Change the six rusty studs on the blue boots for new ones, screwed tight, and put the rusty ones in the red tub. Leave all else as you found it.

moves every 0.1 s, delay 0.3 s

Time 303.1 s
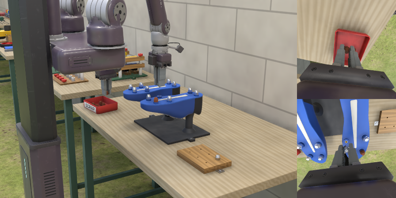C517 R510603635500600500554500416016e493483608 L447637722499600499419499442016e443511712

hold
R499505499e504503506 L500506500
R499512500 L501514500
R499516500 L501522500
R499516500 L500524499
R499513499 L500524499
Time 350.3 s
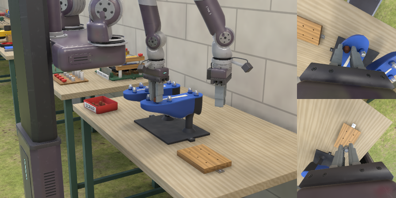C517 R560603569500600500461500408016e519488569 L506613617500600500443500582025e483490627

L499499500500560500500
L499499500501560499500
L498499500501561499500
L498499501500561500500
L499499501500561500500
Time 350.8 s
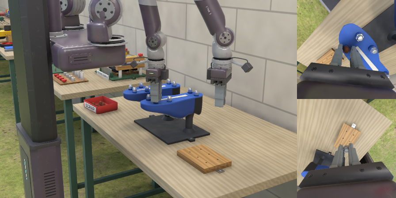C517 R560603569500600500461500408016e519488569 L506613617499600500546501589025e483490627

L499499500500561499500
L499499500500561499500
L498499501501560500500
L499500501501561500500
L499500500500561499500
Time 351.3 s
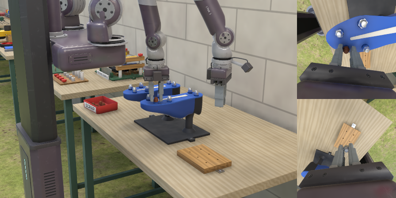C517 R560603569500600500461500408016e519488569 L506613617500600500600500499025e483490627

L499499500500559499475
L498499501500541499500
L498499501500518500500
hold
L498499501500498500500
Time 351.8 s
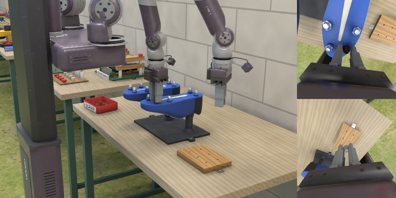C517 R560603569500600500461500408016e519488569 L506613617500600500546500411018e483490627

L498499501500480500500
L498499501500457500500
L498499501500443500500
L498499500499440500500
L499499500499439500500
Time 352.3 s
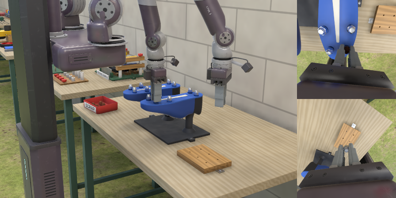C517 R560603569500600500461500408016e519488569 L506613617500600500541500409016e483490627

L499499500499439500500
L499499500499440500500
L499499500499439500500
L499499500499439500500
L500499500499439500500
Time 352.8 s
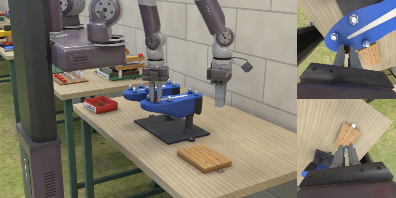C517 R560603569500600500461500408016e519488569 L506613617500600500600500502016e483490627

L500499500499439500500
L500499500499440500500
L500499500499439500500
L500499501499439500500
L500499501499440500500
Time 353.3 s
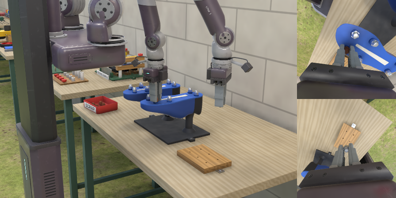C517 R560603569500600500461500408016e519488569 L506613617500600500554500584016e483490627

L500499501499439500500
L500499501499439499500
L500499501499439499500
L500499502500439500500
L500499502500439500500
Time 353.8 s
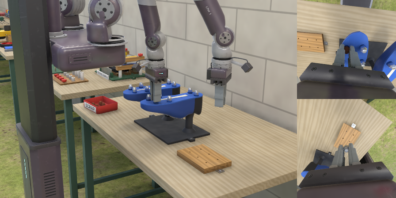C517 R560603569500600500461500408016e519488569 L506613617499600500451500587016e483490627

L500499502499439499500
L499499502499439500500
L499499502500439500500
L499500502500441500500
L499500502500459500500
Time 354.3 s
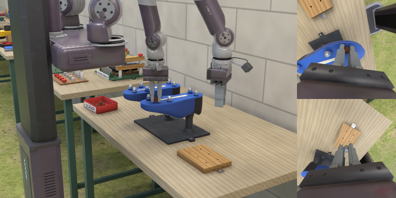C517 R560603569500600500461500408016e519488569 L506613617500600500400500496016e483490627

L499500502500482500500
hold
hold
L499499501
hold
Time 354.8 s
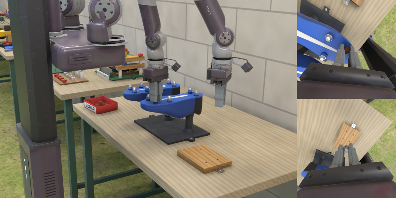C517 R560603569500600500461500408016e519488570 L506613617500600500433500425016e483490627

hold
hold
L499499500500500500500
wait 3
L499499500500500500510
L499499500500500500509
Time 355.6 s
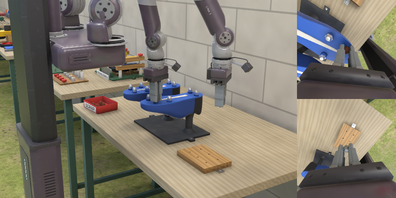C517 R560603570500600500461500408016e519488569 L506613617500600500434500425016e483490627

hold
hold
L498499501500503500500
L498500502500522500500
L498500502500545500500
L498500501500558499500
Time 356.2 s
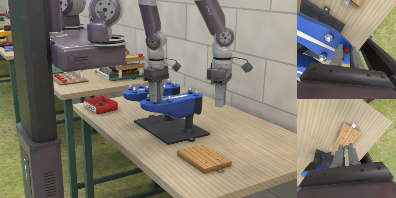C517 R560603569500600500461500408016e519488569 L507612617500600500434500425025e483490627

L499499501500560499500
L498499501501560500500
L498499500501560500500
L499499500500561500500
L499499500500561500500
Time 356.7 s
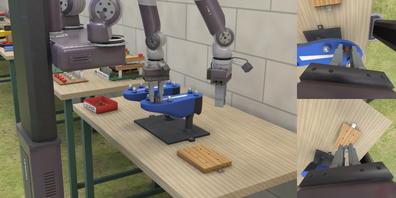C517 R560603569500600500461500408016e519488569 L506613617500600500400500500025e483490627

L499499501500561499500
L498500501500561499500
L499499500501560500500
L499499500501560500500
L499499500500561500500
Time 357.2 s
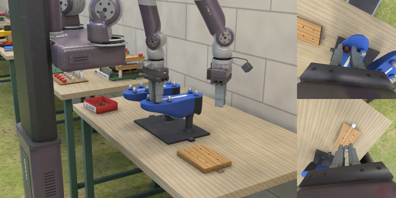C517 R560603569500600500461500408016e519488569 L506613617500600500445500584025e483490627

L498500501500561500500
L499499501500561499500
L499499500500561499500
L499499500501561499500
L499499500501561499500
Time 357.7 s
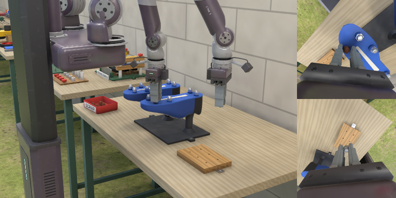C517 R560603569500600500461500408016e519488569 L506613617500600500548500587025e483490627

L499499500501560500500
L498499501501560500500
L498499501500561500500
L498499501500561500500
L499499500500561499500
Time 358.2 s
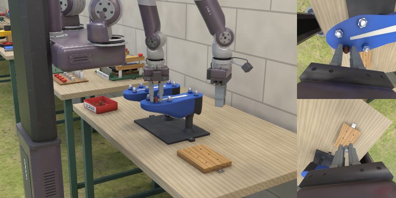C517 R560603569500600500461500408016e519488569 L506613617500600500600500498025e482490627

L499499500500558499475
L499499500500538500500
L498500501500516500500
hold
L498500501500497500500
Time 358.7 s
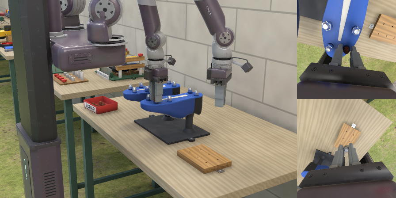C517 R560603569500600500461500408016e519488569 L506613617500600500545500411017e482490627

L498500501500478500500
L498500501500455500500
L498500501500443500500
L499500500500439500500
L499500500499439500500
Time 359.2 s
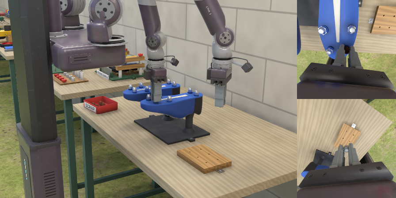C517 R560603569500600500461500408016e519488569 L506613617500600500543500410016e482490627

L499500500499440500500
L499500500499440500500
L499500500499439500500
L499500500499439500500
L500500500499439500500
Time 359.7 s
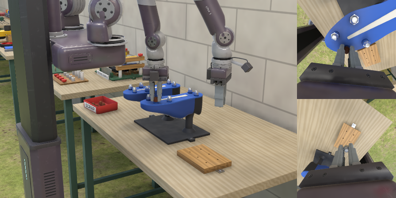C517 R560603570500600500461500408016e519488569 L506613617500600500600500493016e482490627

L500500500499439500500
L500500500499439500500
L500500501499439500500
L500500501499440500500
L500500501499439500500
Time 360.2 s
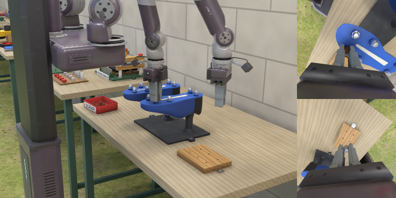C517 R560603569500600500461500408016e519488569 L506612617500600500552500585016e482490627

L500500501499439500500
L500500501499439500500
L500500501499439500500
L500500502500439500500
L500500502500439500500
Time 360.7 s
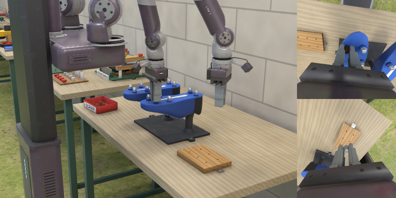C517 R560603569500600500461500408016e519488569 L506612617500600500449500586016e482490627

L500500502500439500500
L499500502500439500500
L499500502500440500500
L499500502500442500500
L499500502500461500500
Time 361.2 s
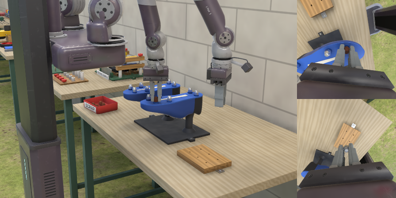C517 R560603569500600500461500408016e519488569 L506612617499600500400499493016e483490627

L499500502500484499500
hold
L499500502500500500500
hold
hold
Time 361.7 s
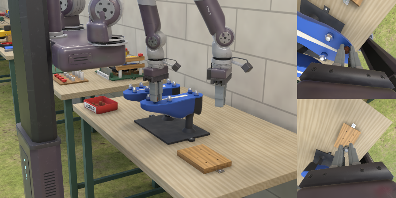C517 R560603569500600500461500408016e519488570 L506612617500600500434500425016e482490627

L499499501500500500500
hold
hold
hold
L499499500500500500500
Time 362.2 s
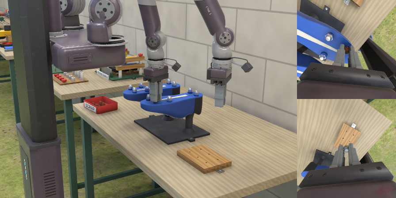C517 R560603569500600500461500408016e519488570 L506612617500600500434500424016e482490627

hold
hold
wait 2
L499499500500500500510
L499499500500500500509
hold
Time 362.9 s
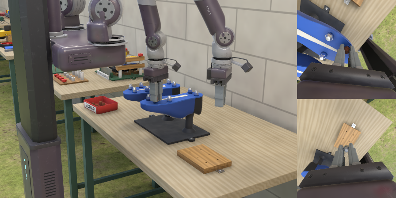C517 R560603570500600500461500408016e519488569 L506612617500600500435500424016e482490627

L498499501
L498500501500514499500
L498500502500538499500
L498500501500555500500
L499500501500560500500
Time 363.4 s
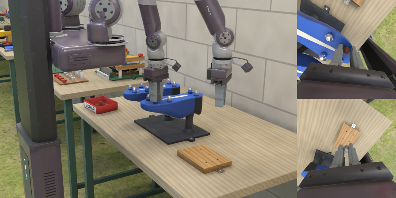C517 R560603569500600500461500408016e519488569 L506612617500600500434500425025e482490627

L499500501500560499500
L499499501500561499500
L498499500501561500500
L499499500501561500500
L499499500500561500500
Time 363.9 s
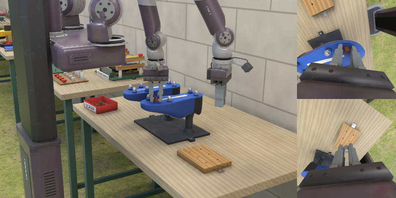C517 R560603569500600500461500408016e519488569 L506613617500600500401500513025e482490627

L499499501500560500500
L498499501500561499500
L498499501501561499500
L498499500501561500500
L499500500501560500500
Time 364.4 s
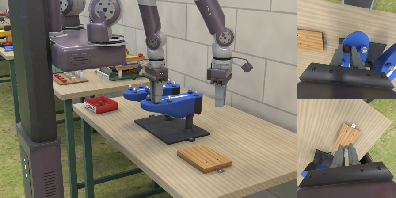C517 R560603569500600500461500408016e519488569 L506613617500600500466500594025e482490627

L499500500500560500500
L499499500500561500500
L499499501500561499500
L499499501500561499500
L498499501501561499500
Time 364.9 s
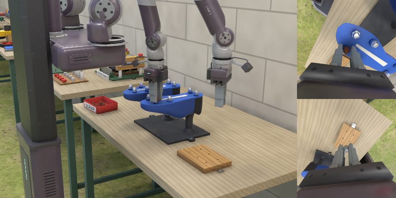C517 R560603569500600500461500408016e519488569 L506613617500600500568500574025e482490627

L498499500501561500500
L498499500501560500500
L499499500500560500500
L499499500500561499500
L499500501500561499500
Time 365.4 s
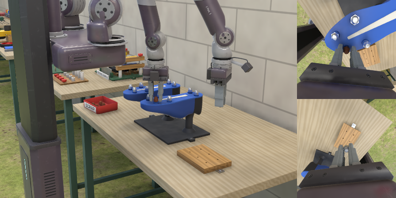C517 R560603569500600500461500408016e519488569 L506613617500600500596500474025e482490627

L499500501500548499475
L498499500500524500500
L498499500500507500500
hold
L498499501500487500500
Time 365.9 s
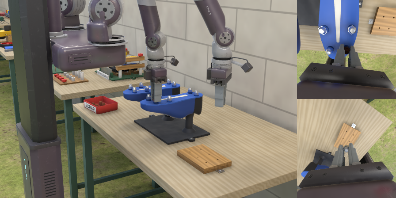C517 R560603569500600500461500408016e519488569 L507613617500600500534500406016e482490627

L498498501500466500500
L498498500500450500500
L498497500500444500500
L498497500499443500500
L498497500499443500500
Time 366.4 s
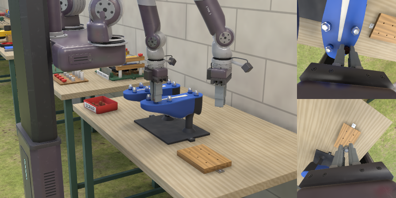C517 R560603569500600500461500408016e519488569 L507613617500600500559500419016e482490627

L499497500499443500500
L499497500499443500500
L499497500499443500500
L500497500499443500500
L500497500499443500500
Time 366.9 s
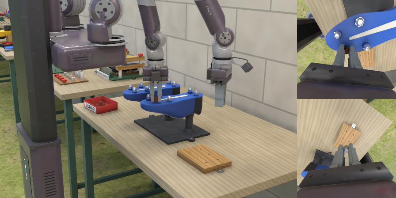C517 R560603569500600500461500408016e519488569 L506613617500600500600500508016e482490627

L500497500499443500500
L500497500499443500500
L500497500499443500500
L501497500499443499500
L501497501499443499500
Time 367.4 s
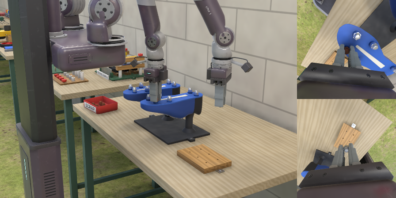C517 R560603569500600500461500408016e519488569 L506613617499600500535500594016e482490627

L501497501499443499500
L501497501499443499500
L501497502499443499500
L500497502500443500500
L500497502500443500500
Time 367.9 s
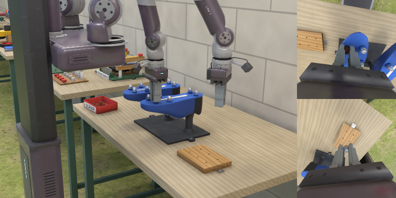C517 R560603569500600500461500408016e519488569 L506613617499600500447500585016e482490627

L500497502500443499500
L500496502500455499500
L499494502500477500500
hold
hold
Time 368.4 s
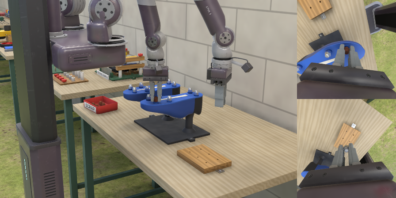C517 R560603569500600500461500408016e519488570 L506613617500600500400500501016e482490627

L499493502500500499500
hold
hold
L499496502
L499499502
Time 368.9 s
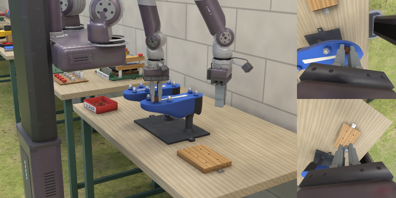C517 R560603569500600500461500408016e519487570 L506613617500600499401500488016e482490627

hold
hold
hold
L499499501500500500500
hold
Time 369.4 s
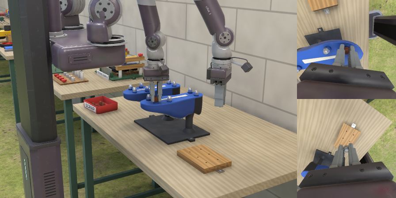C517 R560603569500600500461500408016e519488570 L506613617500600499401500488016e482490627

hold
hold
L499499500500500500500
hold
hold
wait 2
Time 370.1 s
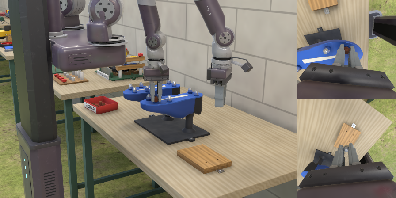C517 R560603570500600500461500408016e519488569 L506613617500600500401499487016e482490627

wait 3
L499499500500500500510
L499499500500500500509
hold
hold
L498499501500503499500
L498499502500522499500
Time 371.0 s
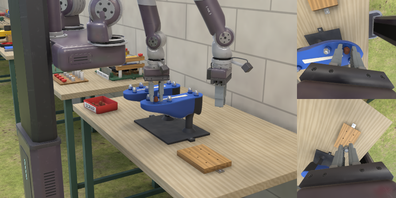C517 R560603569500600500461500408016e519488569 L506612617499600500401499488025e482490627

L498500502501544499500
L499500502501556500500
L499499501501558500500
L499499501500558500500
L498499501500558500500
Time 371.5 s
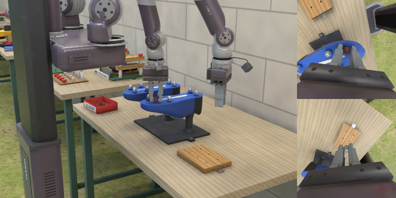C517 R560603569500600500461500408016e519488569 L506613617500600500402500518025e482490627

L498499501500558500500
L498499500501558500500
L499500500501558499500
L499500500500556499475
L499499501500537500500
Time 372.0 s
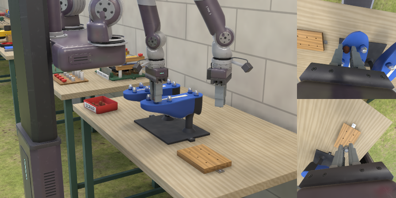C517 R560603569500600500461500408016e519488569 L506613617500600500467500594025e482490627

L498499501500516500500
hold
L498499501500498500500
L498498501500480500500
L498498501500460500500
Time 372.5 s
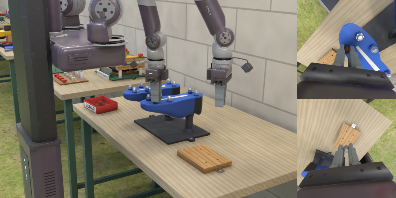C517 R560603569500600500461500408016e519488569 L506613617500600500540500592016e482490627

L498497501500449501500
L498497501499446501500
L498497501499446500500
L498497501500446500500
L498497501499446500500
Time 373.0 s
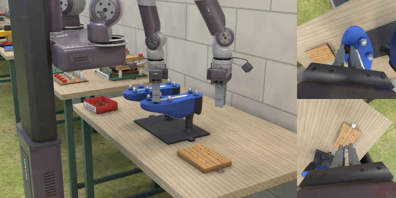C517 R560603569500600500461500408016e519488569 L506613617500600500496500600016e482490627

L499497500499446500500
L499499500500446500500
L499499500500449500500
L499498500500466500500
L499496500
